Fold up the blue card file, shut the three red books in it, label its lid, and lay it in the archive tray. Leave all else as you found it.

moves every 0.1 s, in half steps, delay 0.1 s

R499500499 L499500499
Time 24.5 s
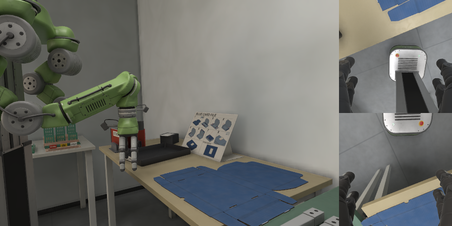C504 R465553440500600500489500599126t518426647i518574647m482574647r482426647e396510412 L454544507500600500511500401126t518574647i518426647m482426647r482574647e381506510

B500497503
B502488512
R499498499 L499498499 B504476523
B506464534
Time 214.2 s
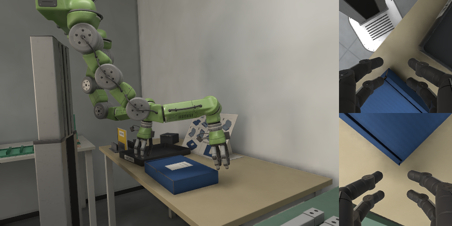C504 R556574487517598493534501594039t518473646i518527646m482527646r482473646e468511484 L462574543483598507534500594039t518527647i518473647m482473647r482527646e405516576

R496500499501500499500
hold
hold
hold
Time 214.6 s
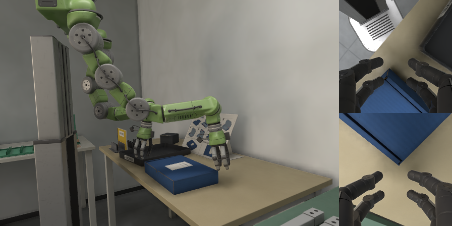C504 R555574487518598494534500594039t518473646i518527646m482527646r482473646e467511484 L462574543482598506534500594039t518527647i518473647m482473647r482527646e405516576

hold
hold
R499496499
hold
R499498499
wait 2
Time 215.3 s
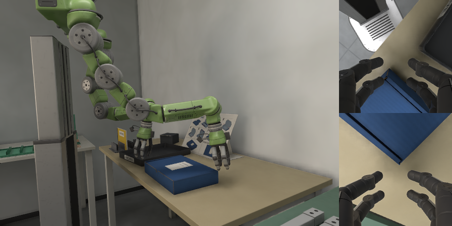C504 R556574487518598494534500594039t518473646i518527646m482527646r482473646e467511484 L462574543482598506534500594039t518527647i518473647m482473647r482527646e405516576

R496522507499496499500 L491522489500496500500
R493542510499492499500 L487544479501492501500
R490546510 L494544483500494500500
R489534509 L504534490
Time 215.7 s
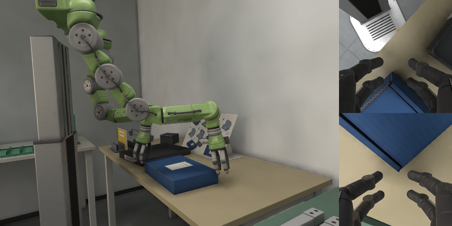C504 R555581488518598494531500595039t518473646i518527646m482527646r482473646e467511484 L461581540481598506531500595039t518527647i518473647m482473647r482527646e406518576

R483518509 L511520491
R477504509 L517504491
R479498510 L517498491
R482498510 L514498491
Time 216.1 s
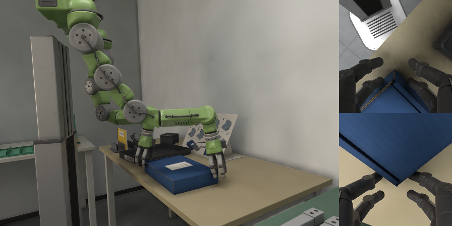C504 R551584490518598494531500595039t518473646i518527646m482527646r482473646e463514485 L464584538482598506531500595039t518527647i518473647m482473647r482527646e409519574

R483498509 L514500491
R483500509 L515498493
R483502509i500499500 L515496493
R483502509500500503500 L515496493r500496500
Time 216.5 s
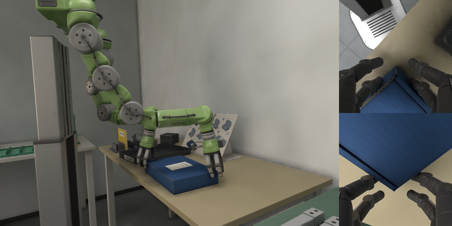C504 R549583491520598493530500595044t517468647i518528647m482527646r482473646e461515485 L466584537481598506530500595039t518527647i518473647m482472647r482532647e412518572

R483500509t501506498i500496499m500496499r500504499 L514494494r500494499
R485496507t502512498i500490498m500490498r500510498 L513490496m500502499r500492499
R487488507t502519495i500483495m500482495r500518495 L511480494r500490498
R487480507t502524493i500477493m500479493r500521493 L511470494r500489498
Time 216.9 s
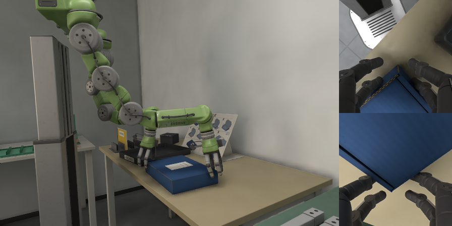C504 R549582491520598493530501596044t517467648i518527646m482519644r482481644e460515485 L466583537480598506529500596039t518527647i518473647m482472647r482535648e412518572

R486466509t502520495i500481494m500488496r500512496 L508456494r500486497
R486454509t502515496i500487496m500501500r500499500 L508444494r500484497
R486450509t502512497i500491498m500509504r500491504 L510438493m500502500r500483496
R486450509t502510498i499494499m500512504r500488504 L510440493r500481496
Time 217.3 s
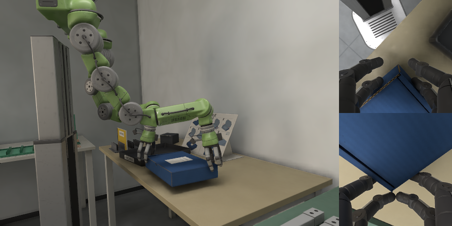C504 R549573491520598493530501596044t517467647i518526647m482511642r482489642e459515485 L466575537480598506529500596039t518527647i518473647m482472647r482535648e412516572

R489450509t502509498i499496499m500510503r500490503 L510440493r500480495
R489454509t502508499i500496499m500508502r500492502 L511442494r500479495
R487472510i500497499m500506502r500494502 L510460496m500503499r500478494
R487490510t502511498i500494498m500499500r500500501 L508478494m500504499r500478493
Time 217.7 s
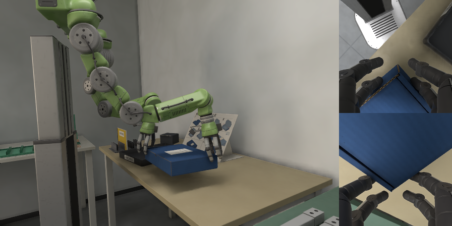C504 R549564491520598493529501596046t517465648i518527647m482521645r482478645e460514485 L467566537480598506529500596039t518527647i518473647m482471647r482534648e412513572

Rt502515496i500489496m500493498r500507498 Lr500477493
Rt502517496i500487496m500491497r500509497 Lm500505499r500476492
Rt502516496m500494498 Lm500506499r500476492 B500501500
Rt502514497i500490497m500499500r500501500 Lr500475491 B497506500
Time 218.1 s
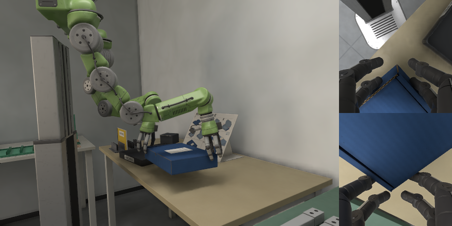C504 R549564491520598493529501596045t517466648i518526646m482515643r482485643e460514485 L466565537480598506529500596039t518527647i518473647m482470647r482532648e413512572

Rt502513497i500492498m500503501r500497501 Lm500507499r500475491 B493516500
Rt502512497i500494498m500505501r500495501 Lr500474491 B489528500
Rt502511498i500495499m500505501r500495501 Lm500508499r500474491 B485539500
R480494520 Lm500509499r500473490 B481548500
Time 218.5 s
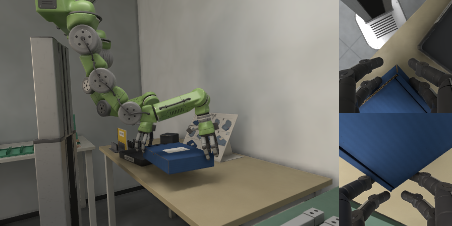C504 R543564500520598493529501596045t517465648i518526646m482518644r482481644e454514496 L461565546480598506529500596039t518527647i518473647m482470647r482531647e406512582

Rt502515497i500491497m500498499r500502499 B478555500
Rt502518496i500486496m500493498r500507498 Lm500510499r500472490 B477558500
Rt502519495i500485495m500491497r500509497 Lm500511498r500472489 B476559500
Rm500494498 Lm500512498 B477558500
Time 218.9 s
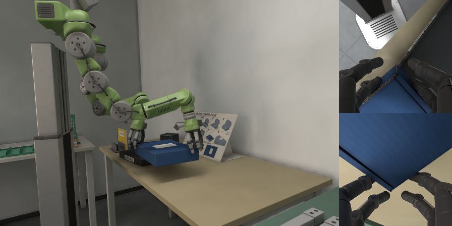C504 R528563525520598493529501596044t517465648i518525646m482514643r482486643e440514518 L446565570480598506529500596039t518527647i518473647m482469647r482531647e392512605

Rt502517496i500487496m500499500r500501500 Lr500471489 B479553499
Rt502515497i500490498m500504502r500496502 Lm500513498 B481547499
Rt502513497i500493498m500506502r500493502 L513490490m500514497r500470489 B484539500
Rt502512498i500495499m500507502r500493502 Lr500470488 B488529500
